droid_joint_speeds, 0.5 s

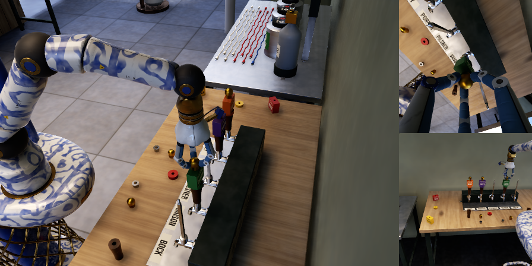R joints -9 32 6 75 -2 73 76, 576 117 307, 0 1 -100, 48 -88 -1, 23, tips 0 -18 147, 17 9 146, -19 8 147. Torso joints 572. Base. Camera 816 -451 941, -27 70 -66, 94 33 -4

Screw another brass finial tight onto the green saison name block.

[-0.29, 0.00, -0.44, 0.00, 0.24, 0.01, 1.90, 0.95, 0.000, 0.000, 0.000, 0.000, 0.000, 0.000, 0.000, 0.000, 0.000, 0.000, 0.000, 0.000, 0.000]
